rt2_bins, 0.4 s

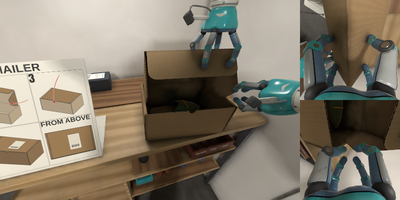R 526 -105 969, 74 46 -49, 67 -41 62, 23, tips 0 -18 123, 22 0 124, 0 18 123, -18 0 124. L 548 8 1052, -7 -4 -100, 24 97 -6, 89, tips 0 52 124, 51 0 124, 0 -51 123, -52 0 123. Base. Head 24 36. Camera 156 36 1154, 74 33 -59, 41 -91 0

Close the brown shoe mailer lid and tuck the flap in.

0 146 76 141 128 128 127 208 128 128 128 127 128 128 128 128 128 128 128 128 121 124 110 137 108 128 89 128 128 128 129 129 128 129 129 128 128 128 127 128 128 128 128 128
